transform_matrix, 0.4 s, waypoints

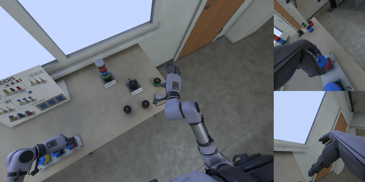R 457 -266 1124, 72 -12 -68, 57 -46 68, 96, tips 15 -12 123, 26 105 124, 5 106 125, -16 106 122, -40 102 103. L 307 389 918, -1 1 -100, -21 98 1, 41, tips 15 -18 124, 23 -74 125, 5 -74 125, -12 -43 56, -28 -40 51. Base. Camera 213 -19 1685, 34 -12 -93, -34 -94 0
right matrix: 0.396 0.571 0.719 0.457 0.881 -0.456 -0.123 -0.266 0.258 0.683 -0.684 1.124; gripper: 0.096; thumb: 0.015 -0.012 0.123; index: 0.026 0.105 0.124; middle: 0.005 0.106 0.125; ring: -0.016 0.106 0.122; little: -0.040 0.102 0.103
left matrix: -0.977 -0.213 -0.009 0.307 -0.214 0.977 0.009 0.389 0.007 0.011 -1.000 0.918; gripper: 0.041; thumb: 0.015 -0.018 0.124; index: 0.023 -0.074 0.125; middle: 0.005 -0.074 0.125; ring: -0.012 -0.043 0.056; little: -0.028 -0.040 0.051
base: 0.000 0.000 0.000

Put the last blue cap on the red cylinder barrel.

right matrix: 0.397 0.570 0.719 0.457 0.881 -0.456 -0.125 -0.266 0.257 0.683 -0.683 1.124
left matrix: -0.521 -0.854 -0.003 0.306 -0.854 0.521 0.002 0.389 -0.001 0.004 -1.000 0.918; gripper: 0.053; thumb: 0.015 -0.012 0.124; index: 0.024 -0.081 0.125; middle: 0.005 -0.080 0.125; ring: -0.012 -0.040 0.063; little: -0.027 -0.037 0.057
